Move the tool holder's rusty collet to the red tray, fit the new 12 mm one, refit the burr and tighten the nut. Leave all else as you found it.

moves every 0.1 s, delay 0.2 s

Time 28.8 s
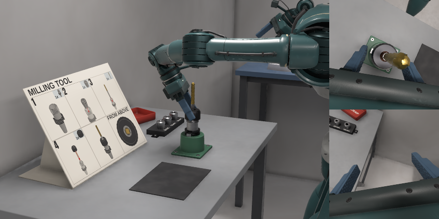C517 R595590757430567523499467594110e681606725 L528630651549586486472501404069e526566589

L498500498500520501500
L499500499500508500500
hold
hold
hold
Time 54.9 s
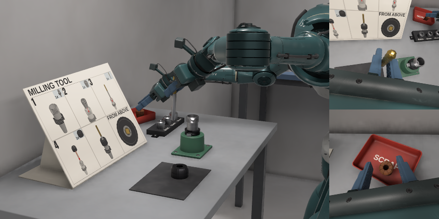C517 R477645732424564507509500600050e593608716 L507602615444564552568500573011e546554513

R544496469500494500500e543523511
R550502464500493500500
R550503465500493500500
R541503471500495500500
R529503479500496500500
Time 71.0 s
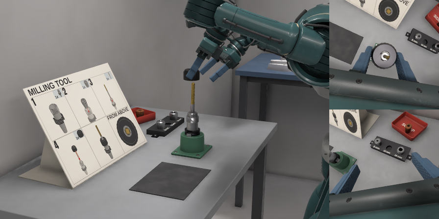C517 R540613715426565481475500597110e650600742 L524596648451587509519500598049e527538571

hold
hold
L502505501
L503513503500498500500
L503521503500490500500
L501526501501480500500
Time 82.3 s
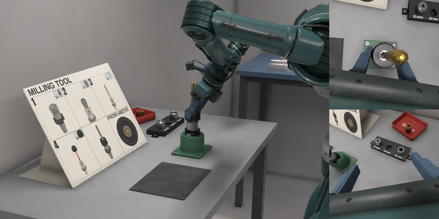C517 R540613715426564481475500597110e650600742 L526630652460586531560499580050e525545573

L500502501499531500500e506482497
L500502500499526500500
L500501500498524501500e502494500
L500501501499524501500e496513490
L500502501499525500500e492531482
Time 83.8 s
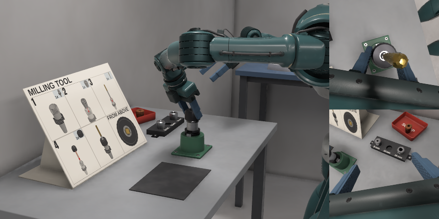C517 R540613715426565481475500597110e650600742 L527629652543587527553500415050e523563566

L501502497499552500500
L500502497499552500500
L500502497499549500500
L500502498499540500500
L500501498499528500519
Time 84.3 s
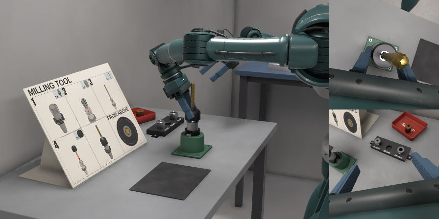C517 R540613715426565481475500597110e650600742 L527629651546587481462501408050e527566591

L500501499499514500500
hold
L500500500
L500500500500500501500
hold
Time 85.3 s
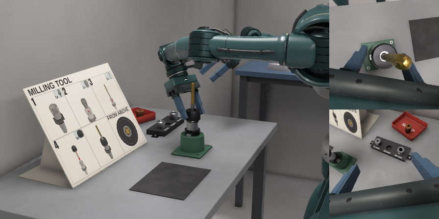C517 R540613715426565481475500597110e650600742 L527630650537587466432500426069e530566599

L500501502501444500500
L500500503500443500500e489495448
L500500503500444500500
L499500502501445500500
L498499502501445500500
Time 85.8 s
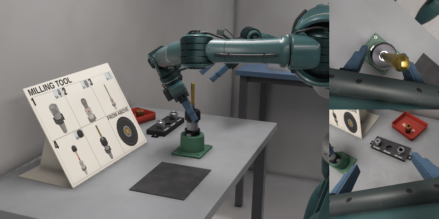C517 R540613715426565481475500597110e650600742 L527630651549587508516500401069e523565577

L498499502501447500500e503476466
L499499502501455500500e504468482
L499499501501462500500
L498500501500465500500
L498499501500468500500
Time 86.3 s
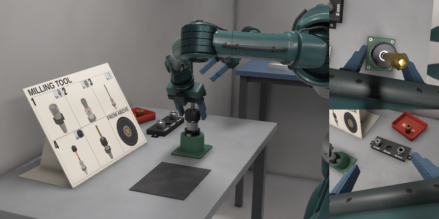C517 R540612715426564481475500597110e650600742 L527630652522587545589501455069e524555558

L498499501500472499500
L499500500500474499500e504483512
L499500499500474500500
L499500499500472500500
L498500500500467500500
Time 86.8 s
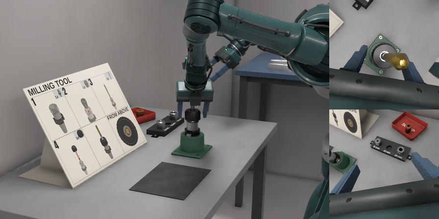C517 R540613715426565481475500597110e650600742 L526630652495587549600500509069e527540563

L498500501501462500500
L498499500501457501500e497512523
L498499499501450500500e500508535
L498500499501445500500
L499500498500443500500e506510548
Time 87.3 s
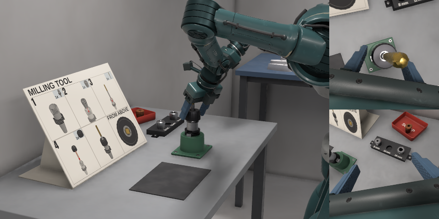C517 R540613715426565481475500597110e650600742 L525630652467587537575500567069e525544569

L500500497500443500500
L500500497500443501500
L500500497500444501500e510515536
L501500497500444500500
L502500498500450500500
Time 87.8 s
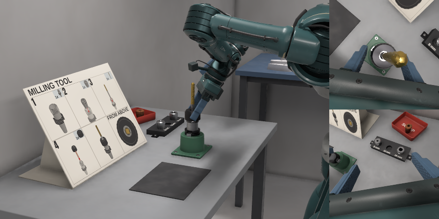C517 R540613715426565481475500597110e650600742 L525630651451587491482500598069e528551591

L502500498500462500500
L501500499500476501470
hold
hold
L499500500501500500500
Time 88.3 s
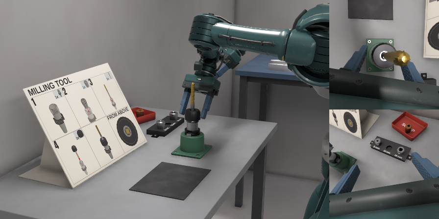C517 R540613715426565481475500597110e650600742 L526630650472586458417500556065e532557602

hold
hold
hold
hold
L500500500500511500500
L499500501500523500500
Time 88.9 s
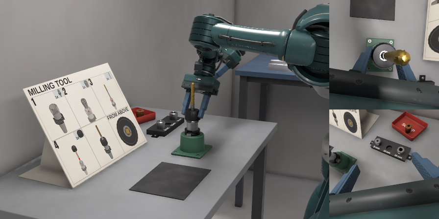C517 R540613715426565481475500597110e650600742 L526630650473587458416500555049e532558602

L498500501500536500500
L498500501500546500500
L498501502500551500500
L499501502499551500500e492484471
L499501502499551499500
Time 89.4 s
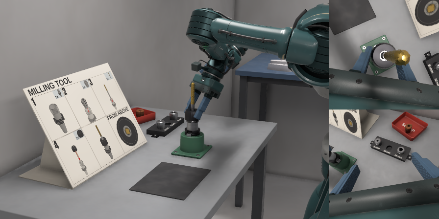C517 R540613715426564481475500597110e650600742 L525630650454586481461499592049e530553597

L499501502499551499500
L500501502499551499500e494490459
L500501502499551500500
L501501501499551500500e500490463
L501501501498548500500
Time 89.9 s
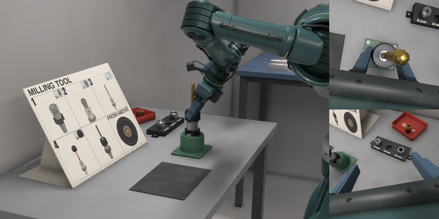C517 R540613715426564481475500597110e650600742 L525630652457586527552499585049e525547577

L501501501498540500500e504485484
L501501500499531500500e506482497
L501501500499526501500
L500501500499524501500e502494499
L500501500499524501500e496513489
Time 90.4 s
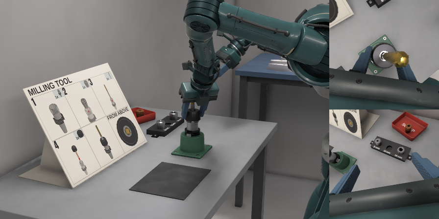C517 R540613715426565481475500597110e650600742 L526630652487586549596499527049e527540564

L501502500499525501500e492531481
L501502500500526501500
L501502499500527501500
L501503499500531501500
L501503499499537501500
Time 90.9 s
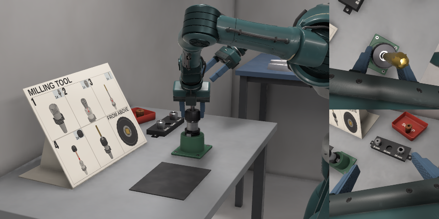C517 R540613715426565481475500597110e650600742 L527630652509586550598499482049e525547558

L501503499499542501500
L502503498499547501500
L501503498500550501500
L501503497500552500500
L501503497500553500500e504508548
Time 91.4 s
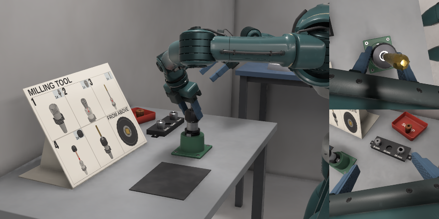C517 R540613715426565481475500597110e650600742 L527630652540587531561500421049e523561562

L501502497499552501500
L500502497499553501500
L500502497499553501500
L499502497499549500500
L499501498499540500500
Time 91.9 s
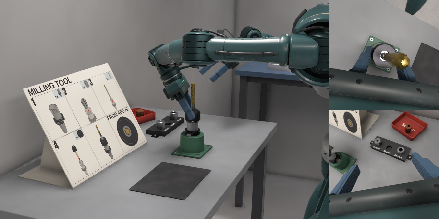C517 R540613715426565481475500597110e650600742 L527630651548586486470501405049e525566587

L499501498499528501519
L499501499500514501500
hold
hold
L500500500499497500500
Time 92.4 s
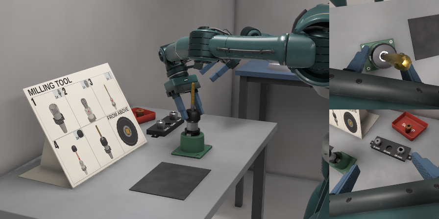C517 R540613715426565481475500597110e650600742 L527630650534587464427501432066e530566600

L501500500499487500500
L501500501500474500500e493500486
L500501501501459501500
L500501501501448501500
L501500502501444500500
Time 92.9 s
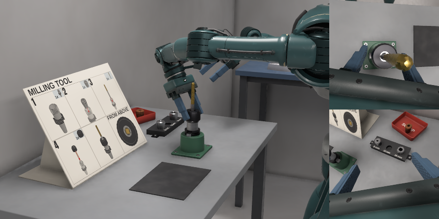C517 R540613715426565481475500597110e650600742 L527630650542587473447500415068e529566597

L501500502500444499500e490496447
L500500503500443499500
L498500503501444500500
L498500502501445500500e500485457
Re500499500 L498499502501448500500e503474468
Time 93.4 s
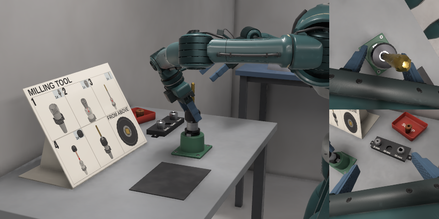C517 R540613715426564481475500597110e650600742 L527630651544587522545500411068e523565572

L499499502501455500500
L498500501500462500500e505468494
L497498501500465500500
L498499501500468500500
L499499501501472500500e507468516
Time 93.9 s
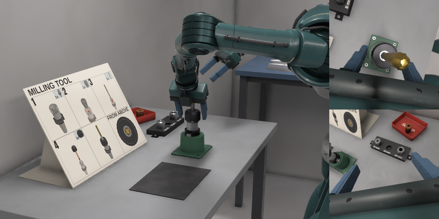C517 R540613715426565481475500597110e650600742 L526630652513587548596500473068e524552557

L499500500500474499500e504482512
L499500499500474499500e501495507
L499500499500471500500
L499500500500466500500
L498500501501463500500
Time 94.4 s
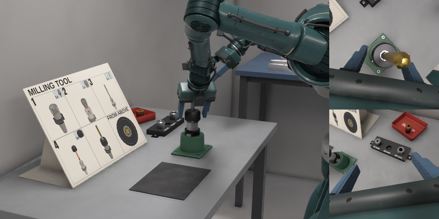C517 R540613715426565481475500597110e650599742 L526630652488587548597500523068e527539563

L497500500501457501500e497512523
L498500499500450501500e500508537
L499499499500445500500
L499500498501443500500e505510545
L499500497501443500500
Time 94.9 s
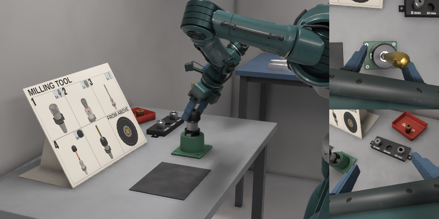C517 R540613715426565481475500597110e650600742 L525630651457587526552500585068e525545573

L500500497500444501500e510512542
L501500497500444500500
L501500498500444500500
L502500498500450500500
L502500499500462501500
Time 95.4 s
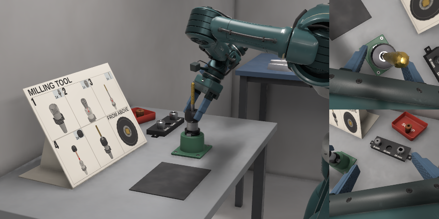C517 R540613715426565481475500597110e650600742 L525630650456587477453500588068e529552595

L501500499500476501470
L500500499500489500500
hold
hold
L500501500
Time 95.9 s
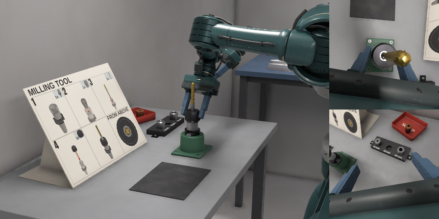C517 R540613715426565481475500597110e650600742 L526630650473587458416500554050e532558602

hold
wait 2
L499501500500511500500
L499501501500524500500
L498501501500538500500
L498501502500547500500
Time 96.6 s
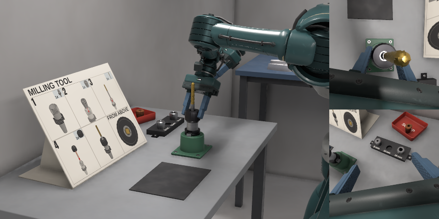C517 R540613715426565481475500597110e650600742 L526630650468587461423500563050e531557602

L498501502500552500500e492482474
L499501502500552500500
L499501502499552499500
L500501502499553499500e492488459
L500501502499553499500
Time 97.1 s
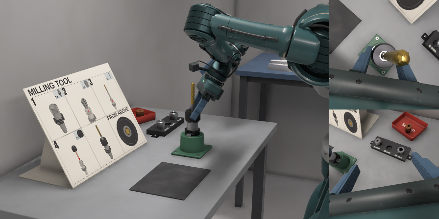C517 R540613715426564481475500597110e650600742 L525630651450586500499500600050e528550590

L501502502499552500500e497490459
L501502501499550500500
L501502501498549500500
L501502500498540500500e505482486
L501502500498530500500
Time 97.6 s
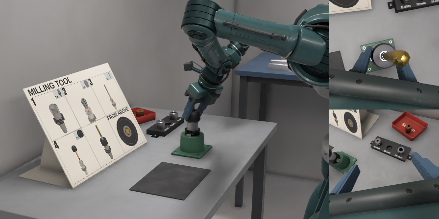C517 R540613715426564481475500597110e650600742 L526630652471586542581499558050e525544568

L501502499498525500500e506482505
L500502499498524500500
L500502500499523501500e496512491
L501502500499524501500e491534479
L501503499499526500500
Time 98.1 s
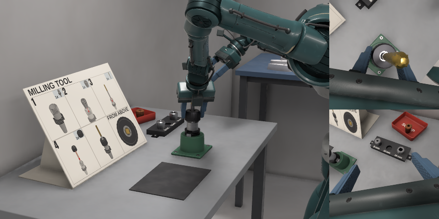C517 R540613715426565481475500597110e650600742 L526630652497586550600499507050e528537565

L501503499499527500500
L501503499499530501500
L501503498499537501500
L501503498499542501500
L501503498499546501500
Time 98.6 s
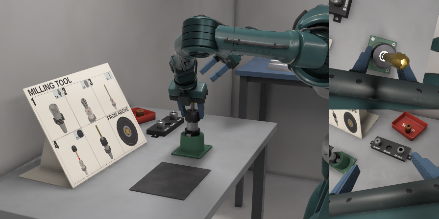C517 R540613715426564481475500597110e650600742 L527630652522586546590500457050e524554557

L501503497499547500500
L501503497500542500500
L501503498499535500500
L500503498499530500500
L500503498499528500500
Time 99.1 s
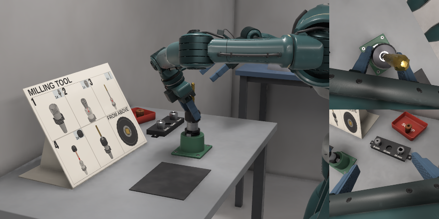C517 R540613715426565481475500597110e650600742 L528630651547586517534500406050e523564570

L500503498499527500500e505500527
L500502498499526500500
L500502498499526500500
L500502498499527500500
L500502498499527500500
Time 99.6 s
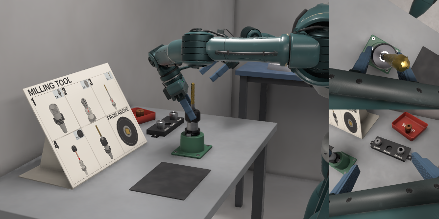C517 R540613715426564481475500597110e650599742 L528630651549587493484501401050e525565584

L499502498499528500500
L499502498499528500500
L500502498499528500500
L501501498499524500500
L501501498499517500500
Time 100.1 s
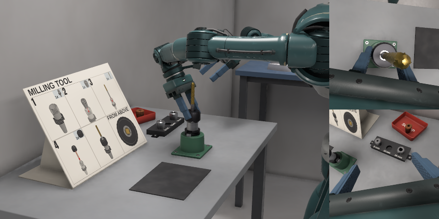C517 R540613715426565481475500597110e650600742 L527630651541587472442501418050e528566595

L501501498499510500500
hold
hold
L501501499499503500531
hold
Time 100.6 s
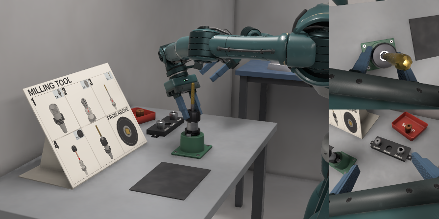C517 R540613715426564481475500597110e650600742 L527630650534587465428501431050e530566599

hold
hold
L500499500
hold
hold
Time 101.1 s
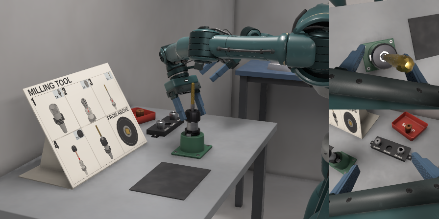C517 R540613715426565481475500597110e650600742 L527631650534587464426500432081e530566600

L499494501499493499500
L497486503499484499530
L492477504499471498500
L487469505498460496500
Re500501500 L482465501498454494500e490488475
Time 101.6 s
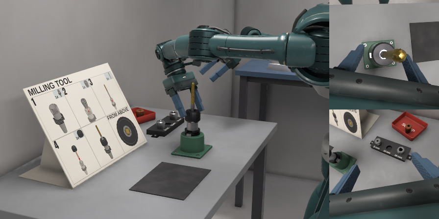C517 R540613715426565481475500597110e650599742 L526627651540586468438500422085e530565599

L478464496499452493500
L476467488500452493500
L477471479501452493500
L480477469503453493500
L484484461504453492500e504494409
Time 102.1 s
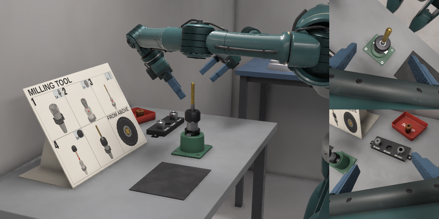C517 R540613715426565481475500597110e650600742 L515609648559580511518500402110e524560583

L490491455505452493500
L496497452506452494500
L502499457506459496500
L506500467505468497500
L506499481503480498500
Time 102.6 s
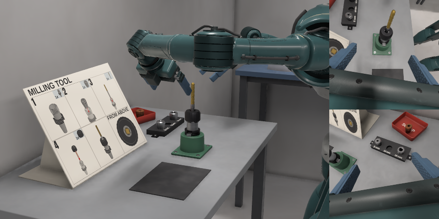C517 R540613715426565481475500597110e650600742 L510603626535570562587500451110e530558534

hold
hold
L500501500500501500500
L500501500
hold
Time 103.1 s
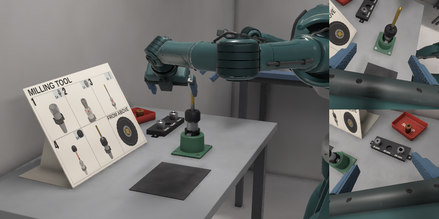C517 R540613715426565481475500597110e650600742 L511602619520567571596500473110e541559517

hold
hold
hold
hold
hold
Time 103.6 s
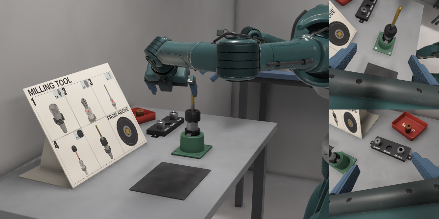C517 R540613715426565481475500597110e650600742 L511602619520567572596500473110e541560517

hold
hold
hold
